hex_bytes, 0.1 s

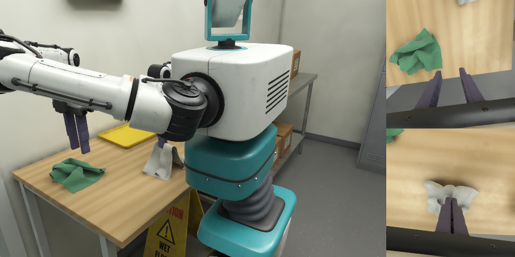R -114 441 914, 0 100 0, 65 0 76, 2. L -344 368 747, 0 100 0, 82 0 -57, 42. Base. Camera 536, 0 38 92, 100 1 0

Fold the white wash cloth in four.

8008007A2800800800FFF800800800800800800AC8800800800
